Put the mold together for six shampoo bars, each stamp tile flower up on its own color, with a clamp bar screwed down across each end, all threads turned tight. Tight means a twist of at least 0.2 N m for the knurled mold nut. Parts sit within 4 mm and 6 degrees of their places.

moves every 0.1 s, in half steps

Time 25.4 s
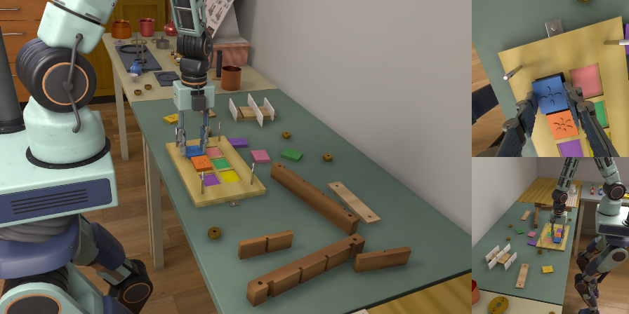C531 R482633481500600500593500537042e466486443

hold
R500500500500498500500
R500504500
R500508500
R500508500
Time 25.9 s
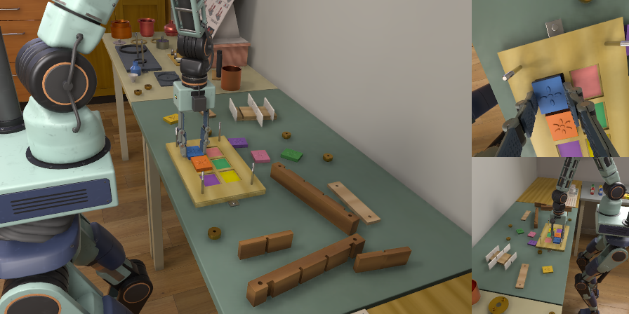C531 R482634481499600500592500538042e466486443

R500508500
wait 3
R500504500
R500500500
R500496500
hold
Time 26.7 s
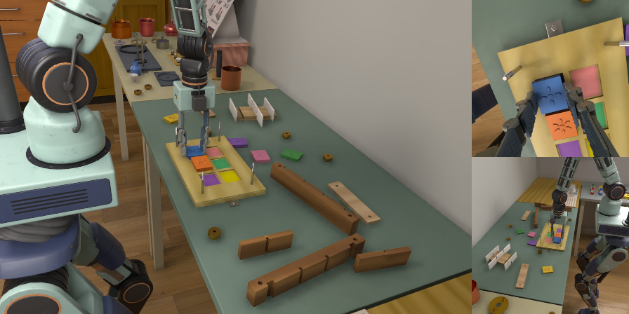C531 R482633481500600500593500538042e466486443

hold
hold
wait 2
R502500502
hold
R500504500
